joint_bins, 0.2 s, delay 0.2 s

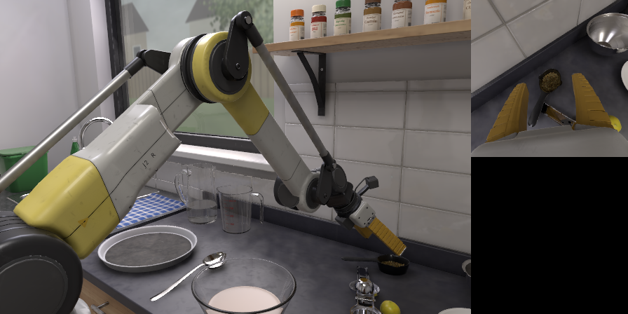R joints 49 54 136 -22 50 -148, 505 -657 90, 21 -67 -71, -95 -30 0, 91. Torso joints 204. Camera -347 -229 496, 98 -6 -19, -6 -100 -3

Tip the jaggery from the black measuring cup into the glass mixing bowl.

130 142 127 129 127 126 209 128
